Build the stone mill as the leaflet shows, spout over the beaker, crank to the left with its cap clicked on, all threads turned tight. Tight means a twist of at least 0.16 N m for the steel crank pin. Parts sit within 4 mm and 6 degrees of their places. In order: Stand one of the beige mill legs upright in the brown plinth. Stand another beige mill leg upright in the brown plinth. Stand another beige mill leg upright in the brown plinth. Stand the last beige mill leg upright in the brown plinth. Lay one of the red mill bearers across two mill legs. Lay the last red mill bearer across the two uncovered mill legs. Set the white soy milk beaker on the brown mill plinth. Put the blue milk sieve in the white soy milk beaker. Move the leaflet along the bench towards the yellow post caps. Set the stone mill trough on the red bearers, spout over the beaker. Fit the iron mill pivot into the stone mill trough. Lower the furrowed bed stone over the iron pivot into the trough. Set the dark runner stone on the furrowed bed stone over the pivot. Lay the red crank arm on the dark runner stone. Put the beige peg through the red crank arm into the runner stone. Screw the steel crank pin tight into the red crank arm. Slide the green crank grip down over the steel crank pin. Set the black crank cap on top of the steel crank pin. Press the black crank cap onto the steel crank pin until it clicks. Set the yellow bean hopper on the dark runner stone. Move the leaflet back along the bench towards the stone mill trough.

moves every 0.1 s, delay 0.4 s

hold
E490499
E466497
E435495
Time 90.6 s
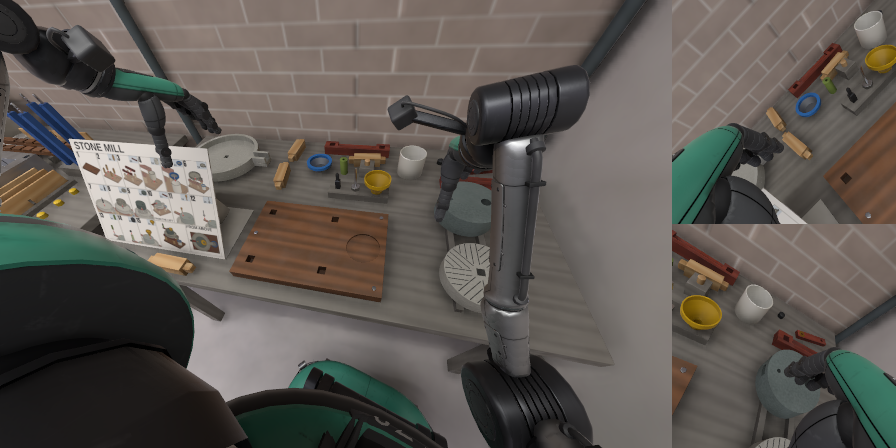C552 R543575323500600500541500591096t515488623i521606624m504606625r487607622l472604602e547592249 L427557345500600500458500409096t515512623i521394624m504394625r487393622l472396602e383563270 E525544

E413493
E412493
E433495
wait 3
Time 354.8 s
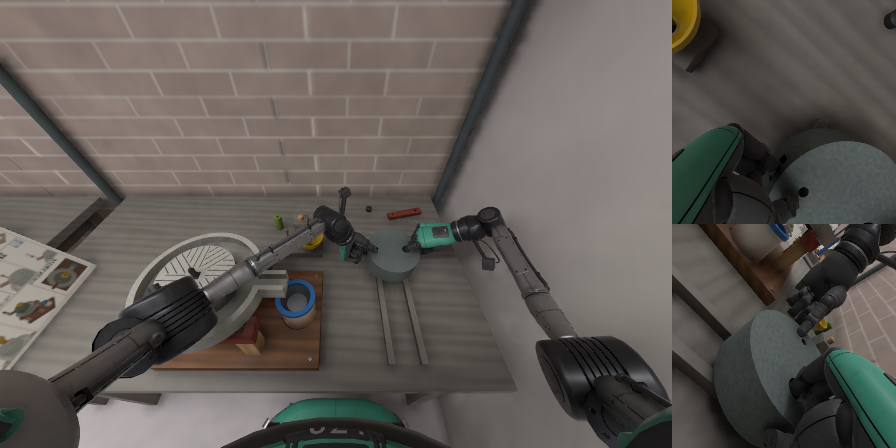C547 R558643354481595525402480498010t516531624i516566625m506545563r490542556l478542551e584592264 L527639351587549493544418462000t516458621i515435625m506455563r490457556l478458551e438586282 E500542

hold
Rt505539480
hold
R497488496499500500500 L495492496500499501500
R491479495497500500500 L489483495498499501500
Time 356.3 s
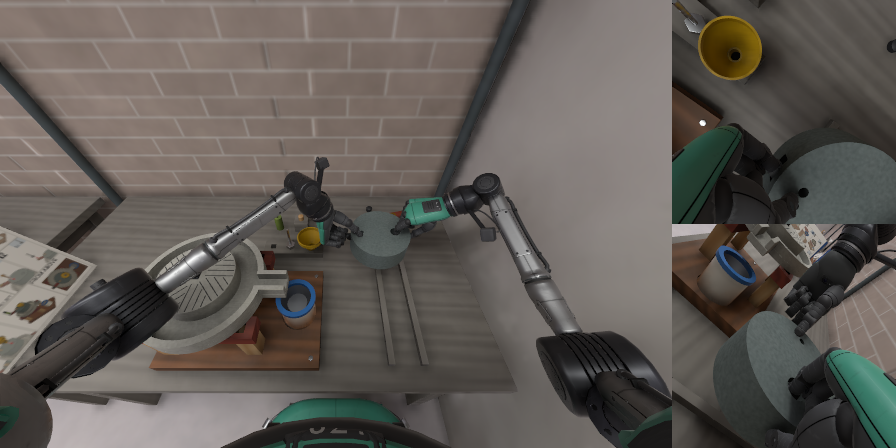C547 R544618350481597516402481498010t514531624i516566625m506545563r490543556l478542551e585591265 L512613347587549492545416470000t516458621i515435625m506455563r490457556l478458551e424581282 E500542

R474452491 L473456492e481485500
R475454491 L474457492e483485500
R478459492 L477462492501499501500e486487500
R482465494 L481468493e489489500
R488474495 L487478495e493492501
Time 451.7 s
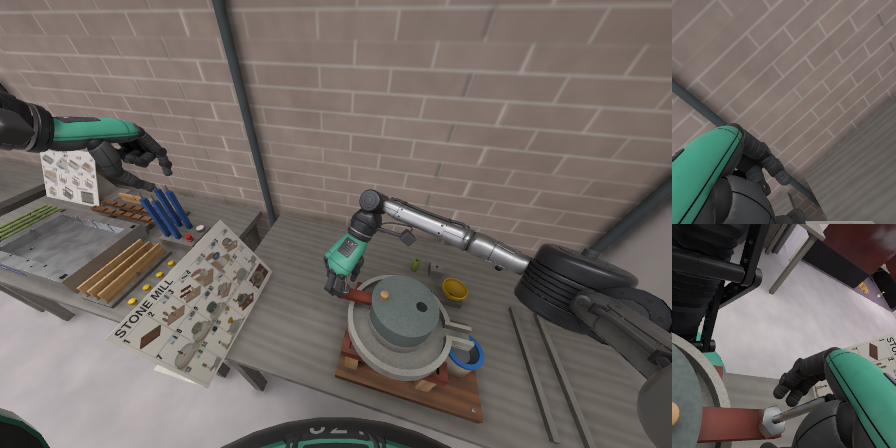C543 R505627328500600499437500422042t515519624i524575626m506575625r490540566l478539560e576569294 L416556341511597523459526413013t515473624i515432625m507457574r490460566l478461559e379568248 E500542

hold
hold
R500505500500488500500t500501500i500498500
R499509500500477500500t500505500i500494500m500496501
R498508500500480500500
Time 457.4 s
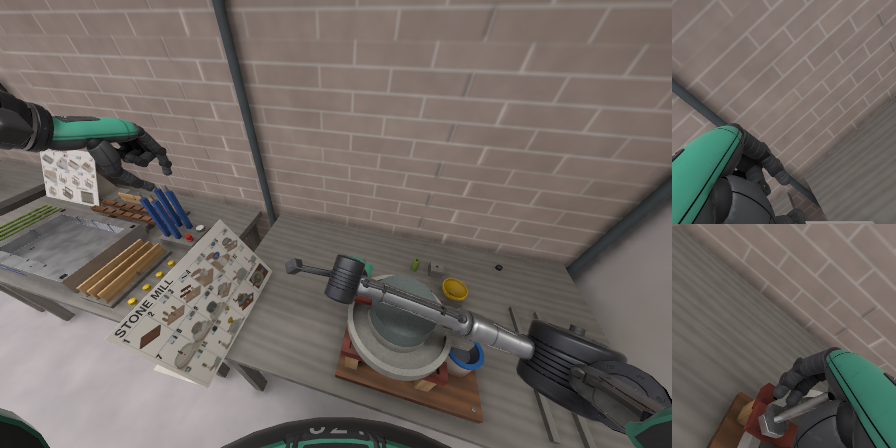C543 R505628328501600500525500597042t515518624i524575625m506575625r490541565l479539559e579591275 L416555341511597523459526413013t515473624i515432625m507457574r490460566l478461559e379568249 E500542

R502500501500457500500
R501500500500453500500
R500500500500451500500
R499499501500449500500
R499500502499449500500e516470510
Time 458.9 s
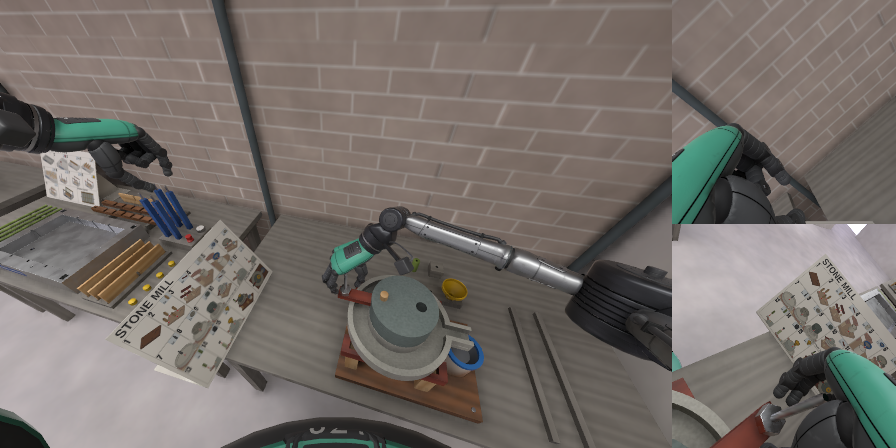C543 R505628329501600500404501470042t515518624i524575625m506575625r490540566l479539559e592569285 L416556341511597523459526413013t515473624i515432625m507457574r490460566l478461559e379568248 E500542

R500499499500459499500
R500499500500472499500
R500501499500487499500
hold
R501500500
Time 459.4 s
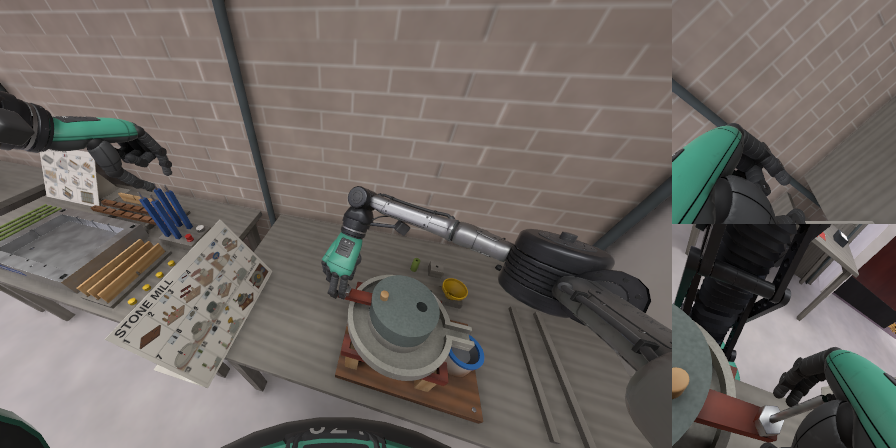C543 R505627329500600499452499412042t515518624i524575625m506575625r490540566l479539559e572566296 L416556341511597523459526413013t515473624i515432625m507457574r490460566l478461559e379568248 E500542

hold
hold
R501504499500492500500t500502500i500498500m500498500
R501507499500485500500t500505500i500495500m500495500
R501507499500487500500t500505500i500495500
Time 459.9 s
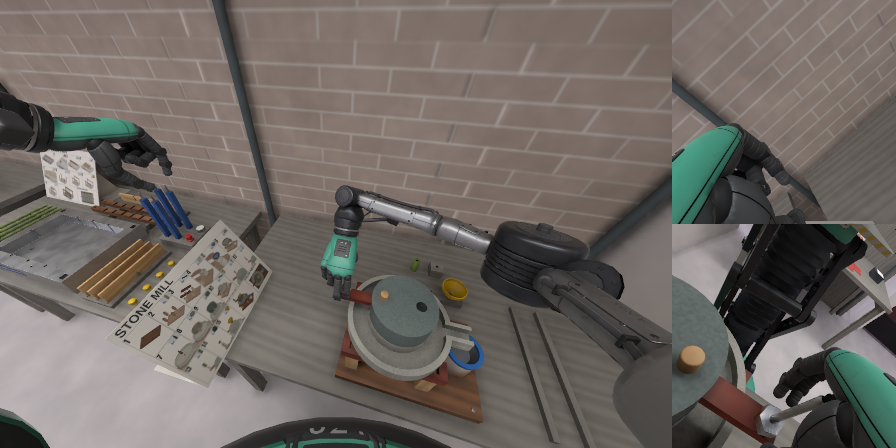C543 R504627329501600499476499403042t515518624i524575625m506575625r490540566l479539559e565564299 L416556341511597523459526413013t515473624i515432625m507457574r490460566l478461559e379568248 E500542

R501504500t500505500i500495500m500495500
Rt500504500i500495500m500495500
Rt500504500i500495500m500495500
Rt500504500i500495500m500498500
R500500500500502500500t500505500i500494500m500501500
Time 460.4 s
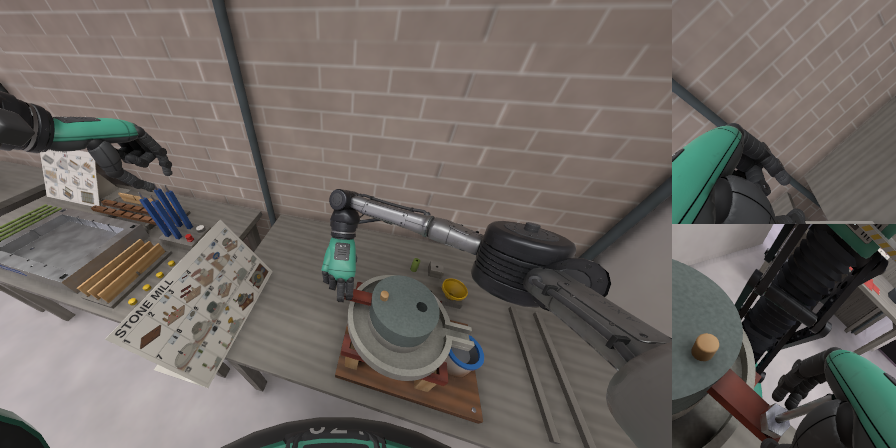C543 R505629328501600499490499400033t515522624i524571625m506571625r490540566l479539559e562564299 L416556341511597523459526413013t515473624i515432625m507457574r490460566l478461559e379568248 E500542

R500500500500514500500t500505500i500499500
R501500500500527500500t500501499i499498499m500499499
R501500500500535500500t501507498i499495498m500495499r500500499l500500499e532505491
R501500500500538500500t502514496i498491498m500492498r500500497l500500497
R501500500500540500500t503518494i498490497m500491497
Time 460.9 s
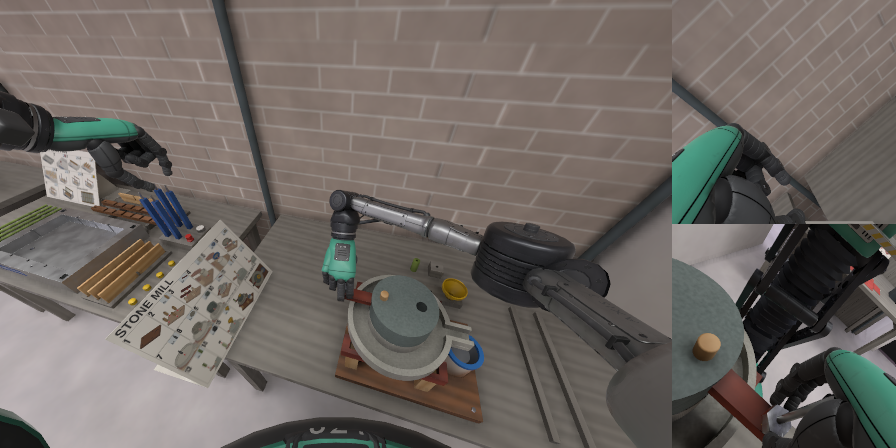C543 R505629328501600499488499401024t515528625i524565626m506568625r490540566l479539559e562564299 L416556341511597523459526413013t515473624i515432625m507457574r490460566l478461559e379568249 E500542

R501500499500542500500t503517495i498489497r500500497
R501500499500543500500t504517495m500492497r500500497l501501497e539503481
R500499500501545500500
R500500500501547500500r500500497
R501500499501548501500r500500497l500500498
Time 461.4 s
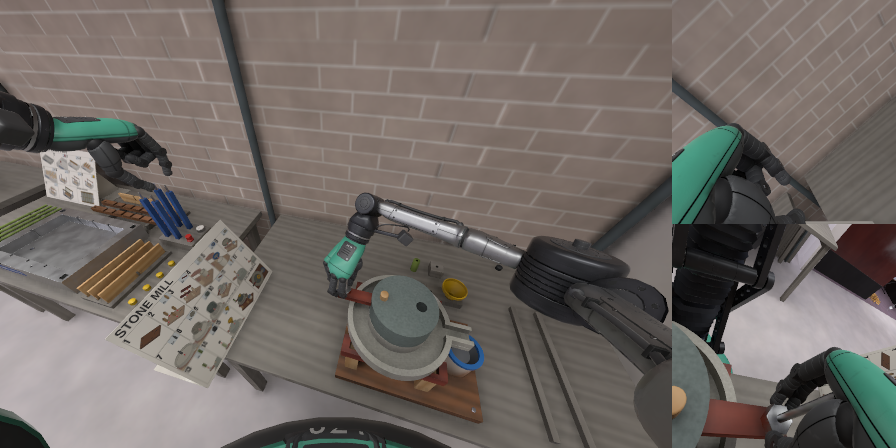C543 R505630328501600499432500427020t514530624i524565626m506565625r490540563l479539557e576567295 L416556341511597523459526413013t515473624i515432625m507457574r490460566l478461559e379568248 E500542

R501500499501548501500t503516495m500494498l500500498
R501500499500548500500t503517495m500493498r500501498l500500498
R500500499500548500500l500501498e513510482
R500501499500549500500m499492497r499501499
R500500499500549500500r499501499
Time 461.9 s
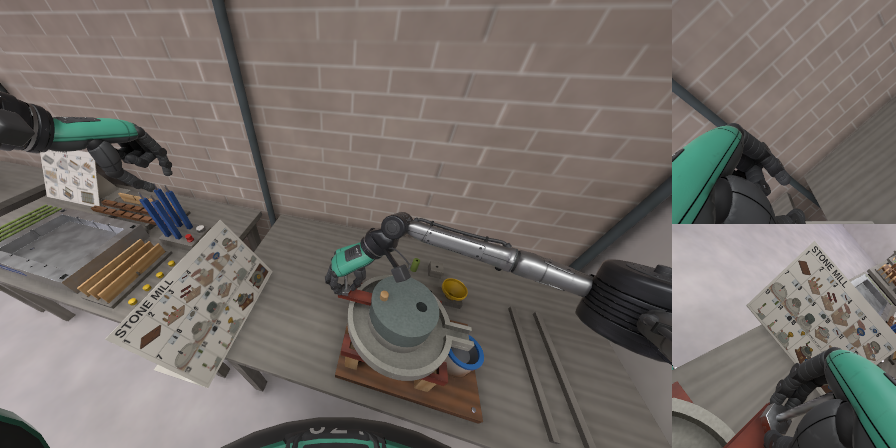C543 R505630328501600500400501498020t515530624i524565626m506565625r491540559l479540553e594568284 L416556341511597523459526413013t515473624i515432625m507457574r490460566l478461559e379568249 E500542

R500500499500547500500
R501500499501545500500
R501500500501544500500i498489497r500501499l500501500
R501500500500542500500
R500500500499540499500
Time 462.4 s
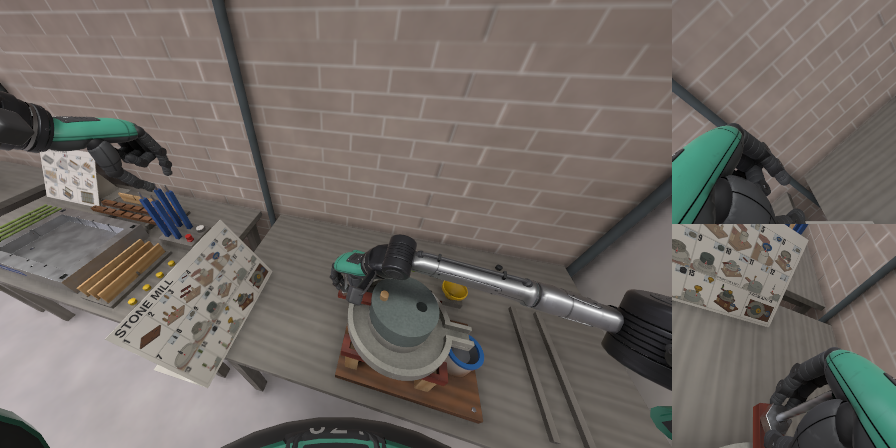C543 R505630328501600499432501573020t515530624i524565626m506564625r490541557l479541551e599573276 L416556341511597523459526413013t515473624i515432625m507457574r490460566l478461559e379568249 E500542

R500500500499538499500
R500500499500536499500t502515496m500495498r500501499
R501500499500524499500t502514496i499490497e478509504
R501500499500511499500t501512497i499491498m501497499
hold
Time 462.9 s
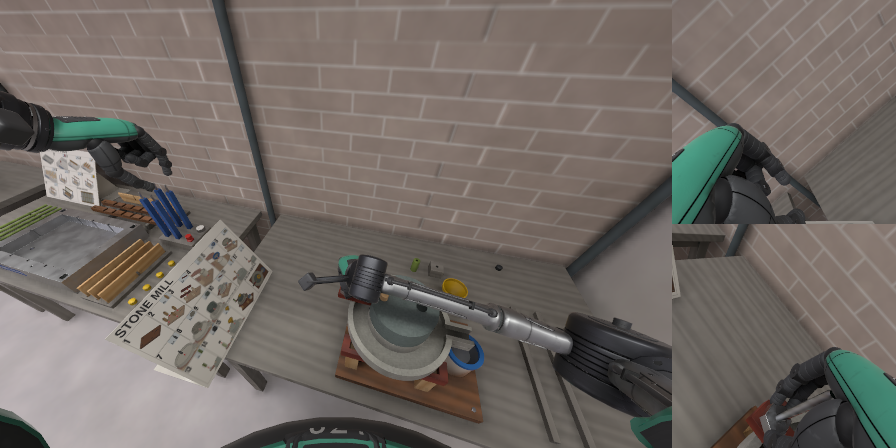C543 R505629328500600500491500600020t515530624i524565626m505564625r490542556l478542551e589585275 L416556341511597523459526413013t515473624i515432625m507457574r490460566l478461559e379568249 E500542

R501500500
Ri498491497
Rt501507498i499495498m500498499
Rt500501500i500499500m500499500
R500499500t500499500i500501500m500501500
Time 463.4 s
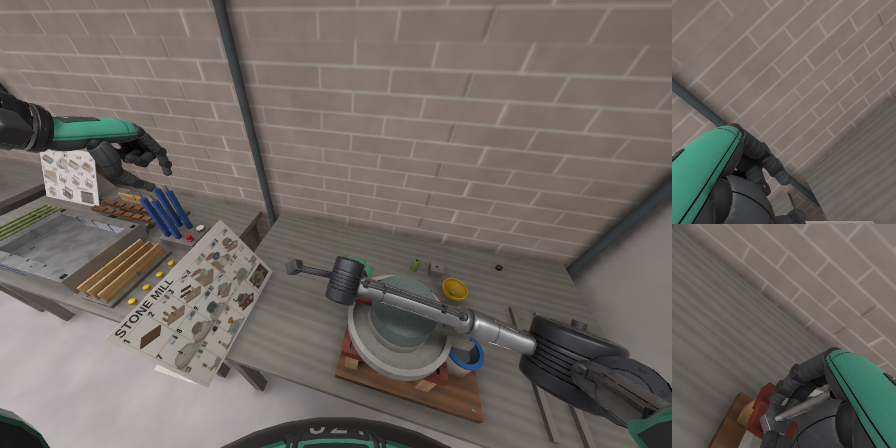C543 R505629328500600500526500597020t515529624i524565626m506564625r490543556l478542551e580590276 L416556341511597523459526413013t515473624i515432625m507457574r490460566l478461559e379568248 E500542

R500498500t500499500i500502500m500502500
R500496500t500498500i500502500m500503500
R500494500t500498500i500503500m500503500
R500494500500493500500t500493500i500508500m500508500r500499502l500499501
R500496500500478500500t500492500i499509499m500508500r500498506l501498505
R500498500500465500500i499506499r500499505l500499503
R501499500500458500500r500499503l501499506e537478496
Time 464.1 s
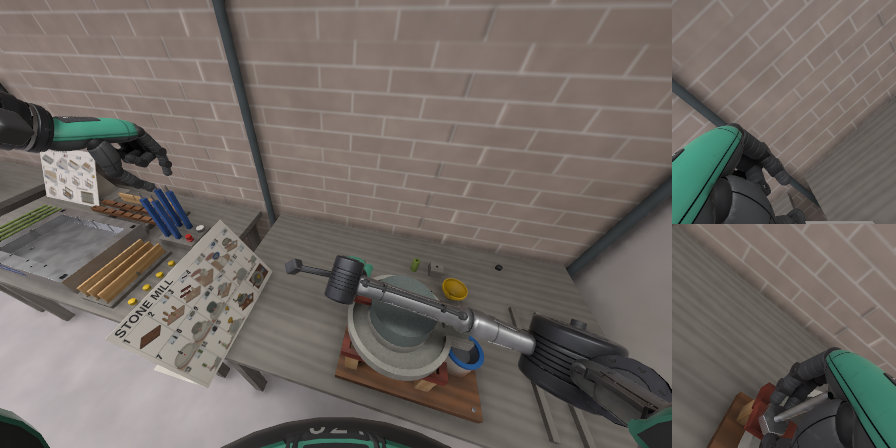C543 R505629328501600500526500597024t515527624i525566626m506566625r490543556l478542551e579589276 L416556341511597523459526413013t515473624i515432625m507457574r490460566l478461559e379568248 E500542

R501500500500454500500r500498503l500499504
R500500500500451500500r500498504
R499500500499449501500
R499499501499448501500l501500501e518470508
R500499501499449501500r500501501
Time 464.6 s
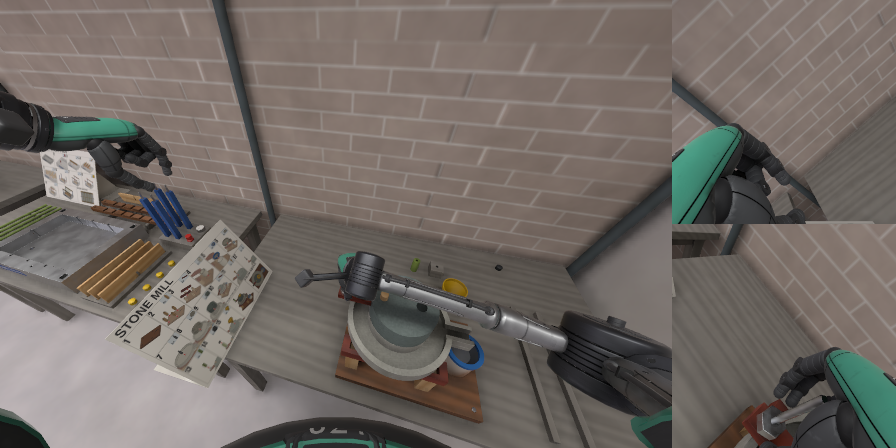C543 R505627328501600500485500599041t515519624i524575625m506575625r490541561l478540555e589584275 L416556341511597523459526413013t515473624i515432625m507457574r490460566l478461559e379568249 E500542

R501499502500450501500r500501501e500477516
R501499502500451501500r500501501
R500498502499449501500
R499498500499446501500
R498498500499445501500
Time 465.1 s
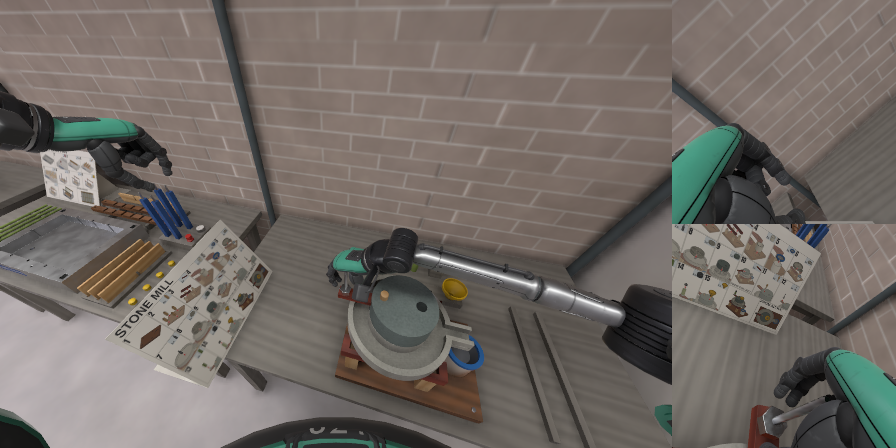C543 R505628328502600499415502552042t515518624i524575625m506575625r490539565l479539559e600571278 L416556341511597523459526413013t515473624i515432625m507457574r490460566l478461559e379568249 E500542

R499499500499446501500
R499499500499449500500
R499499500500452500500e458492522
R499500500500455500500
R500500500500458499500e461486517
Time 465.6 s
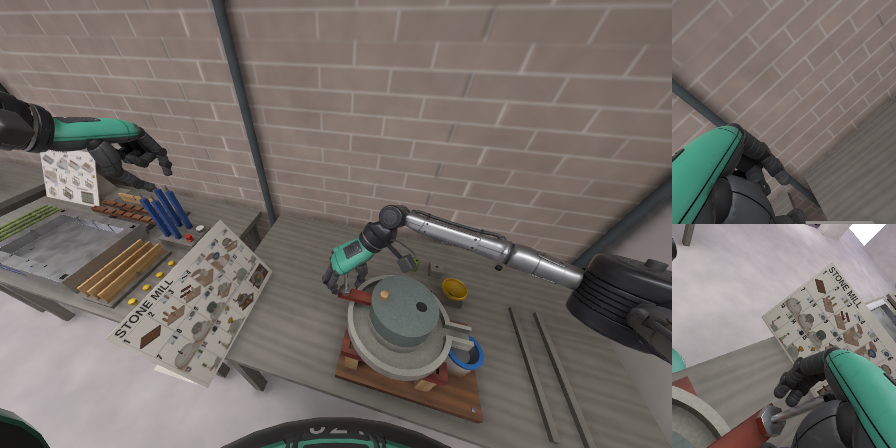C543 R505627328501600500406501465042t515518624i524575625m506575625r490540566l479539559e590568288 L416556341511597523459526413013t515473624i515432625m507457574r490460566l478461559e379568248 E500542

R500500500500469499500
R500499500500484499500
hold
hold
R501499500
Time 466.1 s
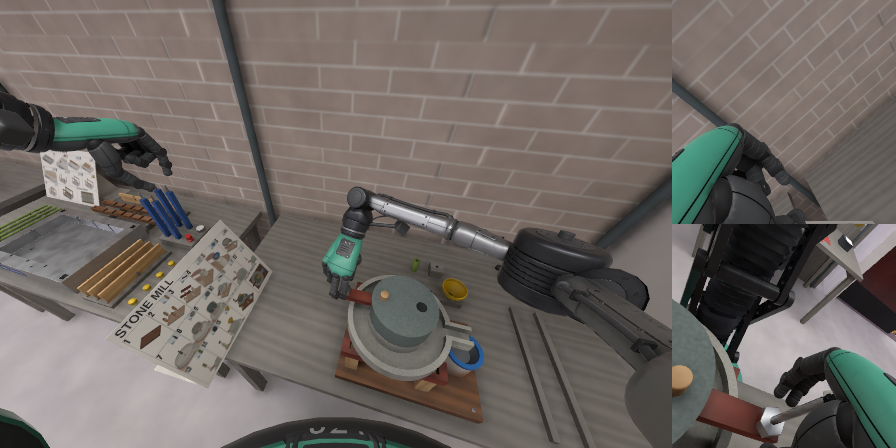C543 R505627328500600499461499408042t515518624i524575625m506575625r490540566l479539559e570565298 L416556341511597523459526413013t515473624i515432625m507457574r490460566l478461559e379568248 E500542

hold
R500501500500496500500t500504500i500498500m500497500
R500505500500482500500t500505500i500496500m500496500
R500508500500470501500t500505500m500496500
R499507500500477500500t500505500i500496500m500496500
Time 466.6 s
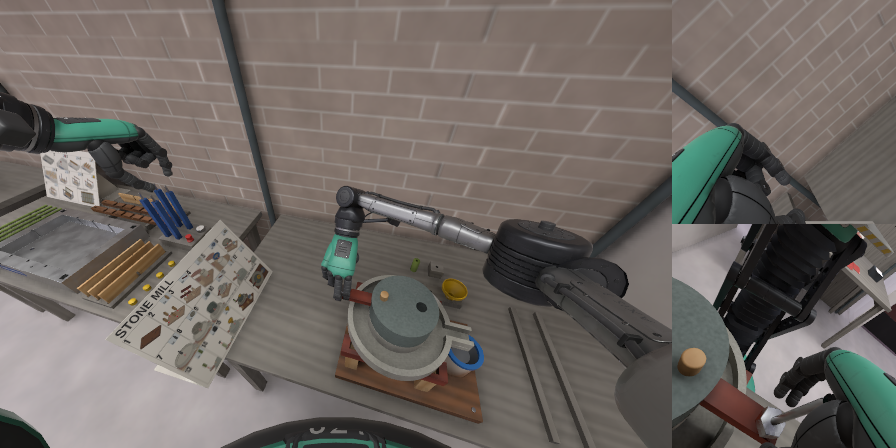C543 R505627328501600499475499403042t515518624i524575625m506575625r490540566l479539559e566563299 L416556341511597523459526413013t515473624i515432625m507457574r490460566l478461559e379568248 E500542

R500504500500490500500t500504500i500496500m500496500
Rt500504500i500496500m500496500
R501500499t500504500i500496500m500496500
Rt500505500i500496500m500501500
R500500500500504500500t500505500i500496500
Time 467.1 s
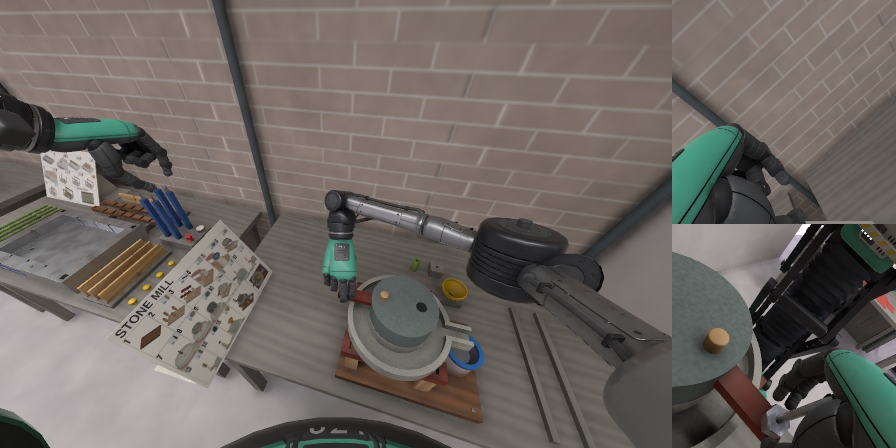C543 R505629329501600499503499400032t515524624i524571625m506571625r490540566l479539559e559563300 L416556341511597523459526413013t515473624i515432625m507457574r490460566l478461559e379568248 E500542

R500500500500517500500t500501500i500501500m500499500
R500500500500531500500t500507498i499497499m500495499r500500499l500500499e525504496
R501500500500539500500t501514495i499493498m500491498r500500497l500500497
R502500500500541500500t502518494i499492498m500491497
R502500499500543500500i499492498r500500497
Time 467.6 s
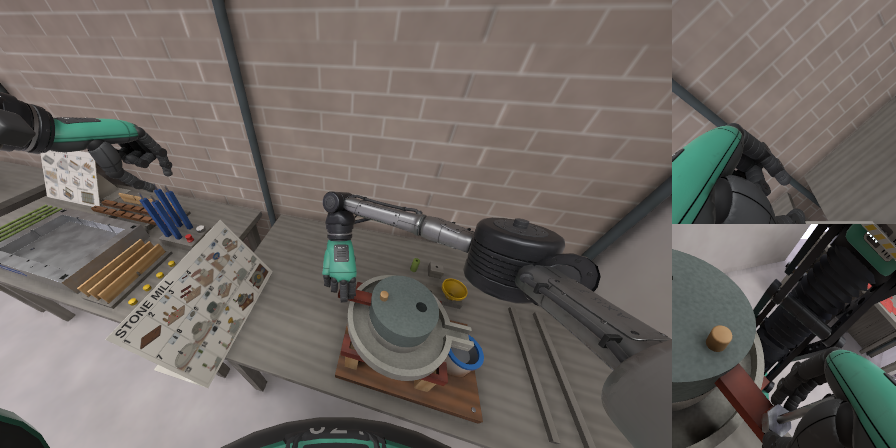C543 R505630329501600499503499400024t515528625i524567625m506569625r490540566l479539559e559563300 L416556341511597523459526413013t515473624i515432625m507457574r490460566l478461559e379568248 E500542

R501500499500544500500t504516495i499491498m499492497r500500497l501501498e541505484
R501500499500546500500l501501498
R501499499500547500500r500500497l501501498
R501499499501548500500t504516495r500500497l500500498
R501500499501549500500e536495479
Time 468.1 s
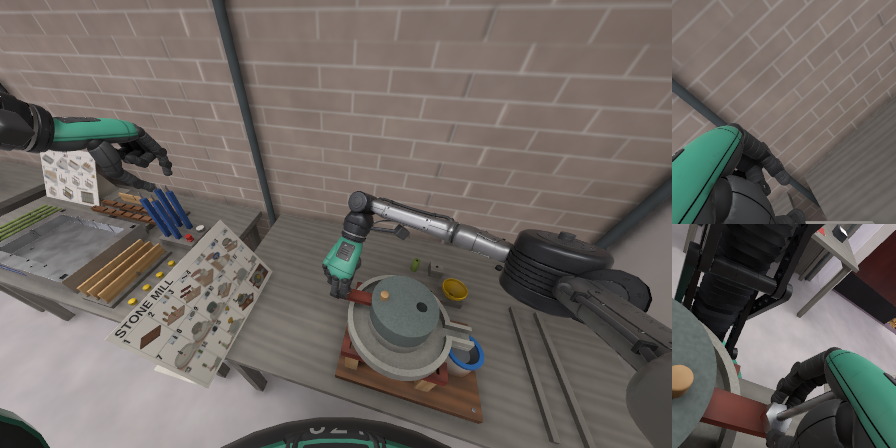C543 R505630328501600499450500413020t513531624i524566625m507565625r490540563l479539557e574566296 L416556341511597523459526413013t515473624i515432625m507457574r490460566l478461559e379568248 E500542

R500500499501549501500i498490497r500501497l500500498
R500500499500548501500e523501481
R500500498500548500500e515511480
R500500499500547500500r499501499l500501499
R500500499501547500500
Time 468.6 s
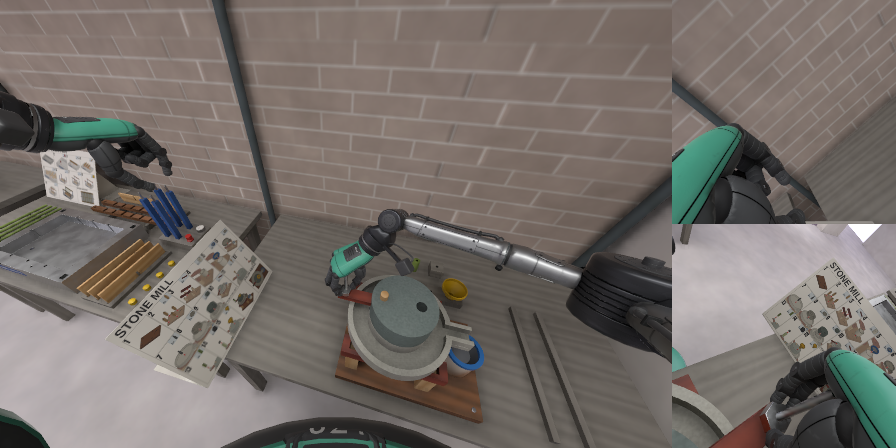C543 R505630328502600499401502484019t514531624i524566625m506564624r490540559l479540553e593567286 L416556341511597523459526413013t515473624i515432625m507457574r490460566l478461559e379568248 E500542

R499500499501547500500
R499499499501547500500t504516495m500494498r500502499l500501499
R499499500501546500500
R499499500501544500500
R499499500501542500500
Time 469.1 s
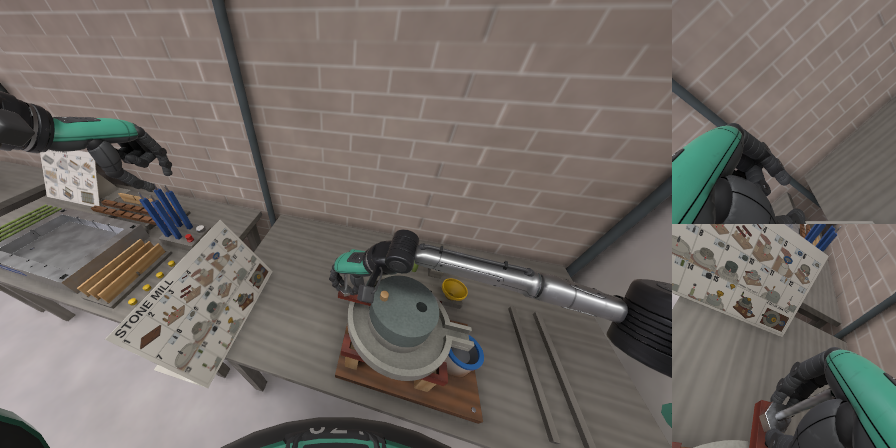C543 R505630328501600498421502562019t514531624i524566625m505564624r490541557l478541552e600571277 L416556341511597523459526413013t515473624i515432625m507457574r490460566l478461559e379568248 E500542

R500499499500541499500e466521506
R500499500500539499500
R500499500500527499500
hold
Rt502511497i499493498m501498499
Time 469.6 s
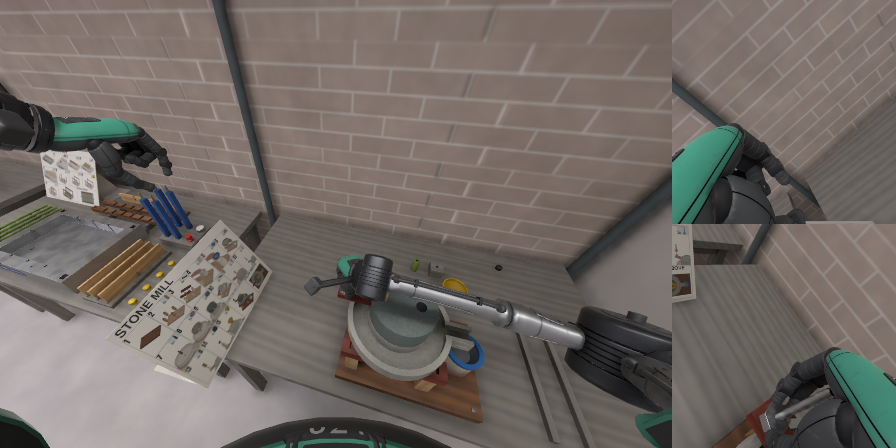C543 R505630328499600500487500599019t515531624i524566625m505564624r490543556l478542551e590583275 L416556341511597523459526413013t515473624i515432625m507457574r490460566l478461559e379568248 E500542

R500500500
hold
hold
Rt501509498i499494499
Rt500503500i499498500m500499500
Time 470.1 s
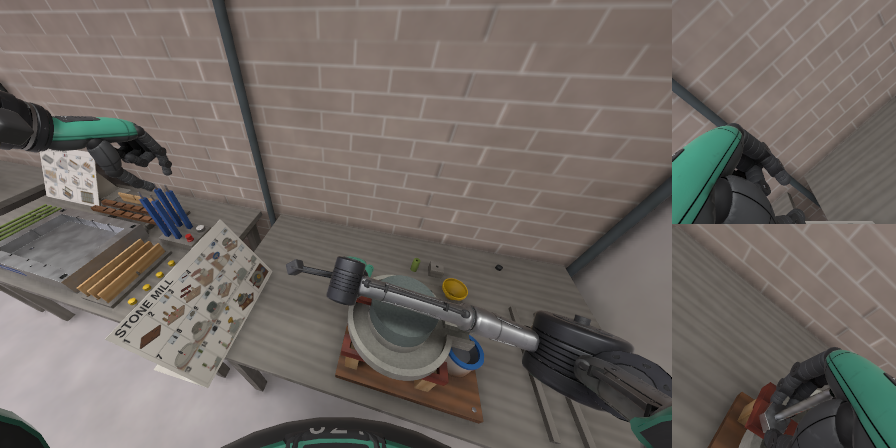C543 R505629328500600500525500597019t515531624i524566625m506563624r490543556l478542551e581588277 L416556341511597523459526413013t515473624i515432625m507457574r490460566l478461559e379568249 E500542

Rt500499500i500501500m500501500
Rt500499500i500501500
Rt500499500i500502500m500502500
Rt500498500i500502500m500503500
Rt500494500i500505500m500506500r500499501l500500501
Rt500490500i500508500m500509501r500498504l500498504
Rt500492500i500506500l500499503
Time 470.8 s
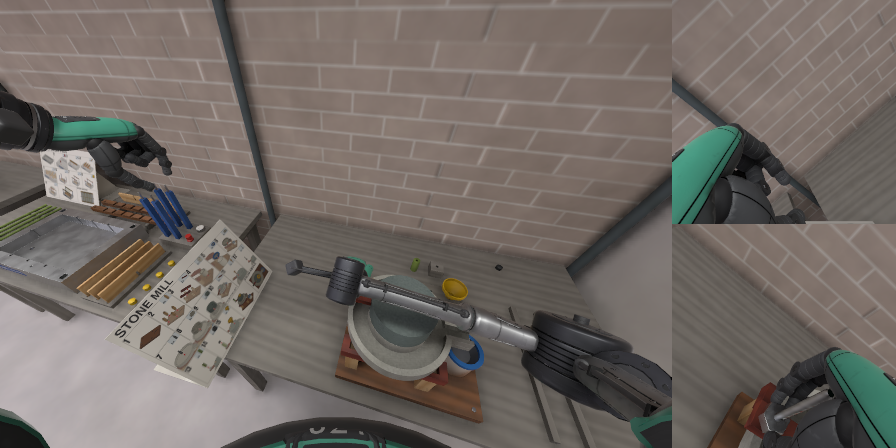C543 R505629328500600500525500597023t515528624i524567625m506565624r490543556l478542551e580588277 L416556341511597523459526413013t515473624i515432625m507457574r490460566l478461559e379568249 E500542

Rr500498506l500499504
Rr500500504
Rr500500503l501498504
Rr500500502
R500499500r500500502l501499503
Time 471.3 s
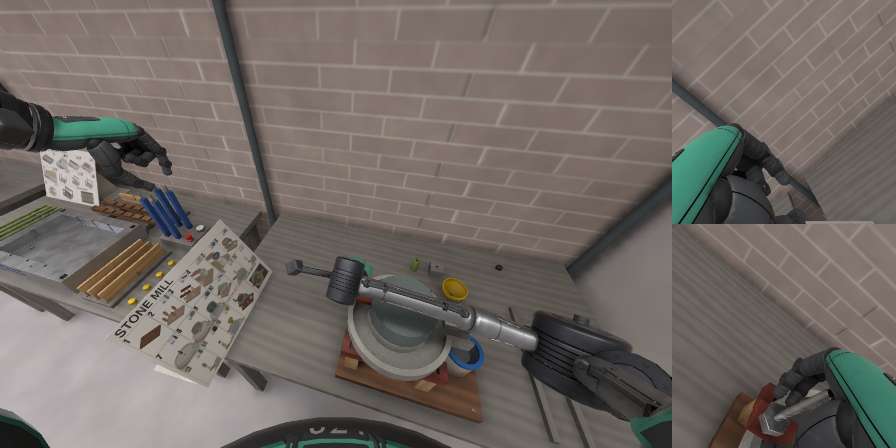C543 R505629328500600500525500597039t515520625i524575626m506574625r490541559l478541554e580588277 L416556341511597523459526413013t515473624i515432625m507457574r490460566l478461559e379568249 E500542

R500498500r500500502
R500495500r500500502
R500494499500499500500l500500501
R500495500500486500500
R501498500500471500500e528484498
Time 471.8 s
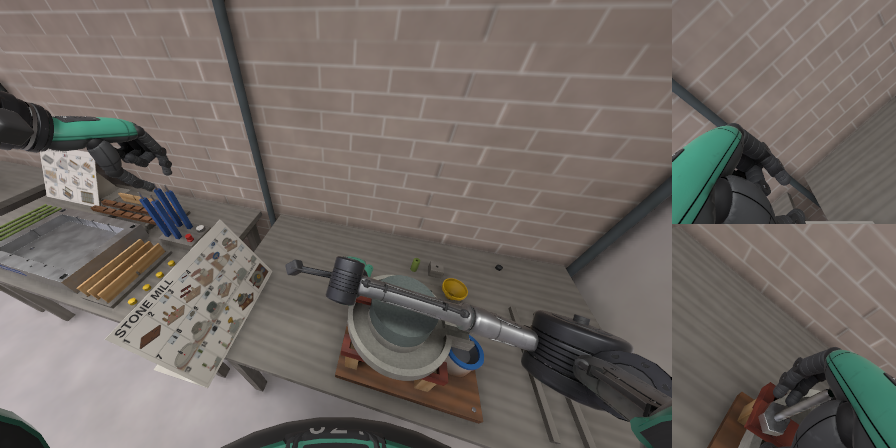C543 R505629328500600500525500597042t515519625i524575626m506575625r490541564l479539558e580588277 L416556341511597523459526413013t515473624i515432625m507457574r490460566l478461559e379568249 E500542

R502499500500460500500
R502499500500455500500
R501499501500452500500
R500499501500450500500e527471500
R500499501500450501500
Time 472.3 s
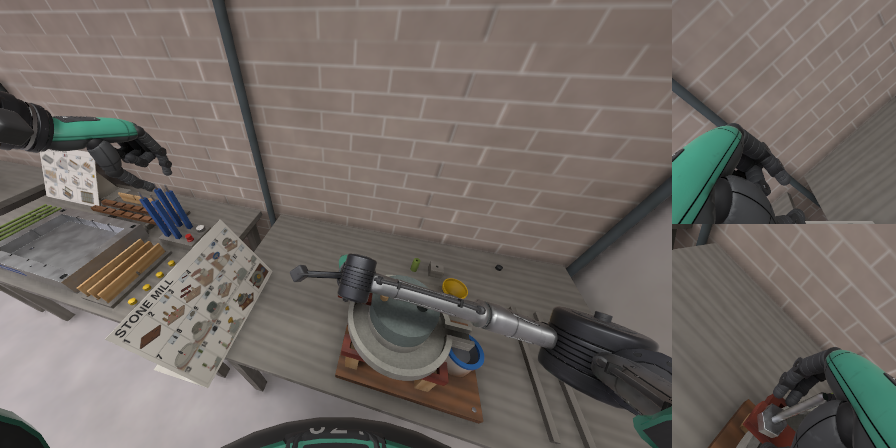C543 R505628328501600500500500600042t515519625i524575626m506575626r490541566l479539560e585585277 L416556341511597523459526413013t515473624i515432625m507457574r490460566l478461559e379568249 E500542

R500499501500450501500e513468511
R500500502500451501500
R501499503500452500500
R500499502499452501500
R499498501499450501500
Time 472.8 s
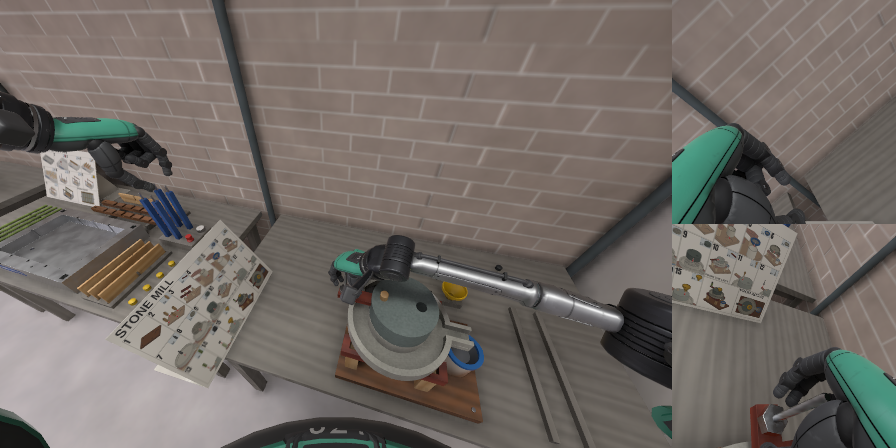C543 R505628327502600500425501566042t515519625i524575626m506575626r490541566l478539560e599573277 L416556341511597523459526413013t515473624i515432625m507457574r490460566l478461559e379568248 E500542

R499498501499447501500
R499498500500446500500
R499499500499447500500
R499499500499450500500
R500499500500452500500e457493521
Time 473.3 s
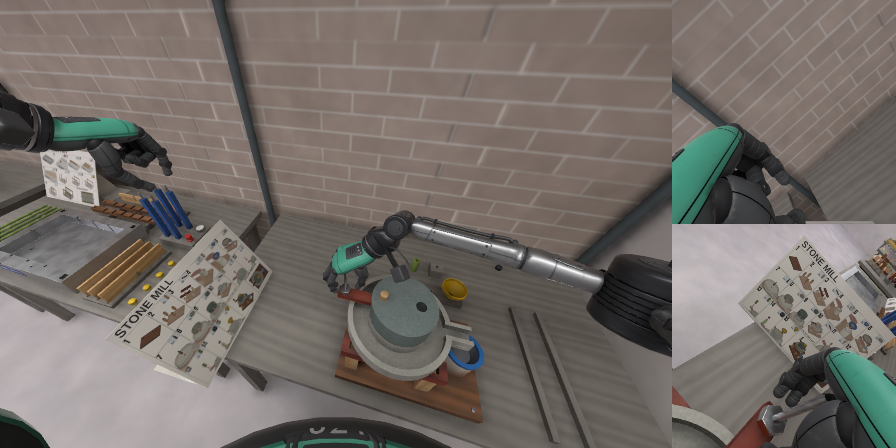C543 R505628328501600500401501487042t515519625i524575626m506575626r490541566l478539560e596565284 L416556341511597523459526413013t515473624i515432625m507457574r490460566l478461559e379568248 E500542

R500500500500455500500
R500500500500459499500e463487515
R500500499500473499500
R500499500
hold
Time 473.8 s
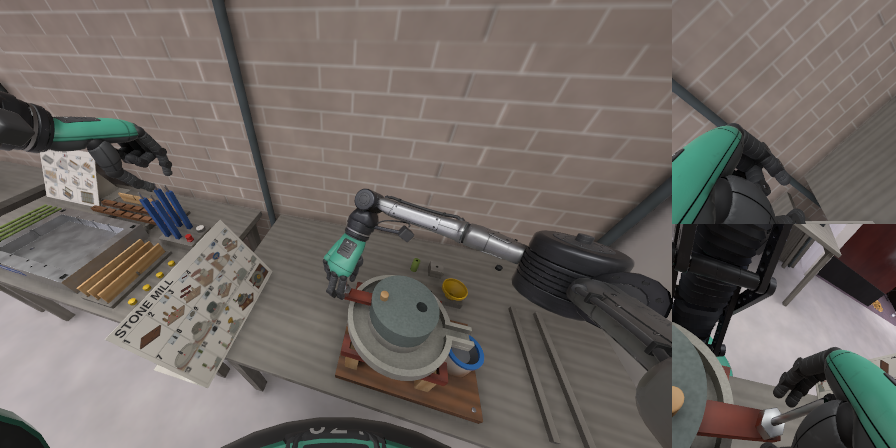C543 R505627328500600499447499415042t515519625i524575626m506575626r490541566l478539560e576565295 L416556341511597523459526413013t515473624i515432625m507457574r490460566l478461559e379568248 E500542

hold
R501500500500500500500
hold
hold
R500504500500485500500t500505500i500494500m500495500
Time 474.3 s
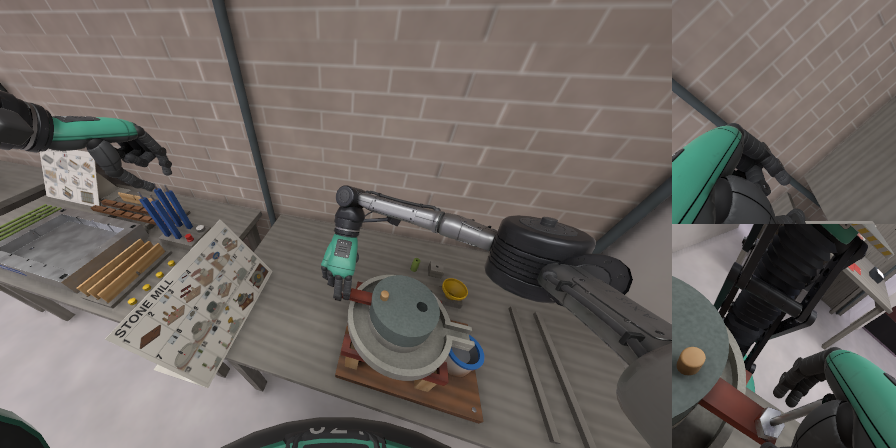C543 R505627328501600499476499403042t515519625i524575626m506575626r490541566l478539560e566562299 L416556341511597523459526413013t515473624i515432625m507457574r490460566l478461559e379568249 E500542

R500508501500473500500
R499508501500478500500t500505500i500494500m500494500
R499504500500491500500t500505500i500494500m500494500
Rt500504500i500494500m500494500
Rt500505500i500494500m500494500
Rt500505500i499500500m500500499
